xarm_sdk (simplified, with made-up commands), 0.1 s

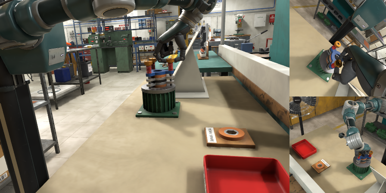R 530 -58 166, -1 1 -100, -100 2 1, 11, tips 17 28 106, 18 65 108, 6 45 63, -10 42 56, -22 41 51. Base. Camera 484 -772 264, -6 96 -28, 100 5 -7
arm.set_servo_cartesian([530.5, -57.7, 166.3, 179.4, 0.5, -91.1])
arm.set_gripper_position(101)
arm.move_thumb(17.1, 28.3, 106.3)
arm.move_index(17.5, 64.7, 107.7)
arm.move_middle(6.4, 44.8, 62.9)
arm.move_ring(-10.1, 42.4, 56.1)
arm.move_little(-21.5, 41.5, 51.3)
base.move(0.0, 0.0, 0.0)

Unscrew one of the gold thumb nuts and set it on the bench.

arm.set_servo_cartesian([529.1, -59.6, 167.9, 180.1, -0.3, -64.1])
arm.set_gripper_position(0)
arm.move_thumb(17.4, 34.5, 104.3)
arm.move_index(18.5, 58.8, 105.6)
arm.move_middle(6.4, 45.4, 62.6)
arm.move_ring(-10.5, 42.7, 55.9)
arm.move_little(-20.9, 41.3, 51.5)
base.move(0.0, 0.1, 0.0)
